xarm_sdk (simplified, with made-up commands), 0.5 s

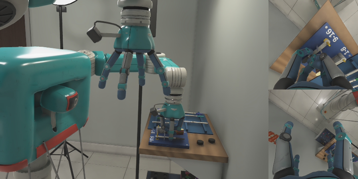R 405 -141 257, 0 0 -100, 0 100 0, 126, tips 0 -73 123, 72 0 123, 0 72 123, -72 0 123. L 456 174 23, 0 1 -100, -99 -14 -1, 0, tips 0 -12 105, 10 0 123, 0 16 78, -10 0 123. Base. Camera 546 -604 355, -28 94 -21, 96 29 3
right.set_servo_cartesian([404.9, -141.0, 257.1, 180.0, -0.2, 180.0])
right.set_gripper_position(850)
right.move_thumb(0.0, -72.6, 123.2)
right.move_index(72.4, 0.0, 123.3)
right.move_middle(0.0, 72.4, 123.3)
right.move_ring(-72.4, 0.0, 123.3)
left.set_servo_cartesian([456.4, 173.7, 23.1, -179.7, 0.3, -81.8])
left.set_gripper_position(0)
left.move_thumb(0.0, -11.8, 105.1)
left.move_index(10.2, 0.0, 123.0)
left.move_middle(0.0, 16.0, 78.4)
left.move_ring(-9.9, 0.0, 123.4)
base.move(0.0, 0.0, 0.0)

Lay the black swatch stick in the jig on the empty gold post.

right.set_servo_cartesian([404.6, -141.0, 257.2, 180.0, -0.2, 180.0])
left.set_servo_cartesian([456.4, 173.4, 20.5, -179.7, 0.3, -81.8])
left.move_thumb(0.0, -14.3, 102.8)
left.move_index(19.2, 0.0, 123.0)
left.move_middle(0.0, 17.3, 79.8)
left.move_ring(-18.9, 0.0, 123.4)
